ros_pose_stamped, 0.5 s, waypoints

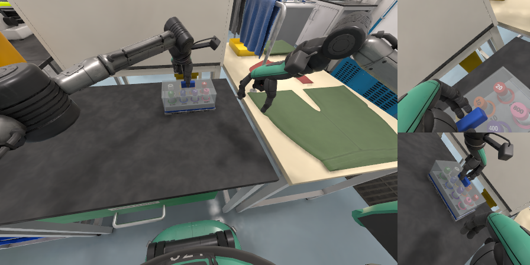R 467 -234 984, -1 -1 -100, 87 49 -1, 70, tips 15 4 124, 24 89 125, 6 89 125, -10 40 66, -21 40 59. L 676 -43 939, 1 -3 -100, -100 3 -1, 23, tips 15 -27 124, 24 -65 126, 6 -64 125, -10 -43 57, -22 -41 51. Base. Head -8 42. Camera 154 -12 1249, 61 -10 -78, -14 -99 2
right_pose: {position: {x: 0.4667, y: -0.2338, z: 0.9836}, orientation: {x: -0.503, y: -0.864, z: 0.005, w: 0.004}}
right_gripper: {position: 0.0698}
right_thumb: {thumb_x: 0.0152, thumb_y: 0.0042, thumb_z: 0.1243}
right_index: {index_x: 0.0236, index_y: 0.0888, index_z: 0.1255}
right_middle: {middle_x: 0.0062, middle_y: 0.0893, middle_z: 0.1250}
right_ring: {ring_x: -0.0098, ring_y: 0.0400, ring_z: 0.0661}
right_little: {little_x: -0.0211, little_y: 0.0397, little_z: 0.0591}
left_pose: {position: {x: 0.6764, y: -0.0426, z: 0.9394}, orientation: {x: 0.698, y: -0.716, z: 0.015, w: 0.005}}
left_gripper: {position: 0.0227}
left_thumb: {thumb_x: 0.0151, thumb_y: -0.0267, thumb_z: 0.1245}
left_index: {index_x: 0.0241, index_y: -0.0646, index_z: 0.1263}
left_middle: {middle_x: 0.0058, middle_y: -0.0642, middle_z: 0.1250}
left_ring: {ring_x: -0.0103, ring_y: -0.0428, ring_z: 0.0565}
left_little: {little_x: -0.0220, little_y: -0.0415, little_z: 0.0512}
base: {forward: 0.0000, left: 0.0000, turn_left: 0.000}
head: {pan: -0.138, tilt: 0.733}

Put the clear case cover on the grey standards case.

right_pose: {position: {x: 0.4667, y: -0.2336, z: 0.9836}, orientation: {x: -0.503, y: -0.864, z: 0.006, w: 0.005}}
right_gripper: {position: 0.0701}
right_thumb: {thumb_x: 0.0153, thumb_y: 0.0041, thumb_z: 0.1243}
right_index: {index_x: 0.0236, index_y: 0.0890, index_z: 0.1254}
right_middle: {middle_x: 0.0062, middle_y: 0.0896, middle_z: 0.1250}
right_ring: {ring_x: -0.0099, ring_y: 0.0399, ring_z: 0.0662}
right_little: {little_x: -0.0208, little_y: 0.0396, little_z: 0.0591}
left_pose: {position: {x: 0.6770, y: -0.0428, z: 0.9400}, orientation: {x: 0.699, y: -0.715, z: 0.015, w: 0.005}}
left_gripper: {position: 0.0357}
left_thumb: {thumb_x: 0.0152, thumb_y: -0.0218, thumb_z: 0.1237}
left_index: {index_x: 0.0241, index_y: -0.0734, index_z: 0.1253}
left_middle: {middle_x: 0.0058, middle_y: -0.0724, middle_z: 0.1247}
left_ring: {ring_x: -0.0102, ring_y: -0.0409, ring_z: 0.0651}
left_little: {little_x: -0.0216, little_y: -0.0396, little_z: 0.0581}
base: {forward: 0.0003, left: 0.0000, turn_left: 0.000}
